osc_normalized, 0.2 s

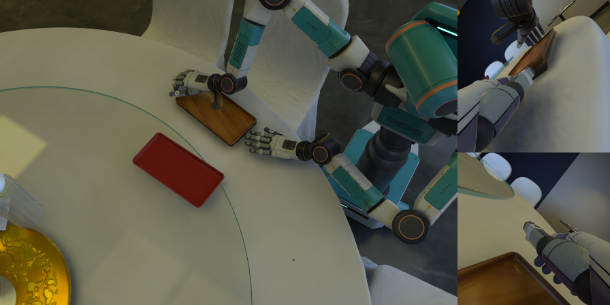R 322 -700 768, 12 -39 -91, 15 -90 40, 0, tips 64 96 80, 23 89 110, 5 92 116, -14 87 111, -33 76 96. L 341 -338 727, 10 -38 -92, -16 91 -39, 27, tips 56 -104 74, 27 -141 91, 4 -150 97, -17 -141 93, -40 -120 81. Camera 981 -50 2049, -38 -27 -89, -54 84 -3

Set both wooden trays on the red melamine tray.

[-0.009, 0.017, -0.040, -0.007, 0.017, -0.026, 1.00, 0.000, 0.000, 0.000, -0.001, -0.030, -0.008, 0.000, -0.039, 0.000, 0.000, -0.039, -0.006, 0.005, -0.029, -0.005, 0.030, 0.017, -0.059, 0.000, 0.001, -0.028, 0.42, 0.000, 0.000, 0.000, 0.000, 0.000, 0.000, 0.000, 0.000, 0.000, 0.000, 0.000, 0.000, 0.000, 0.000, 0.000]
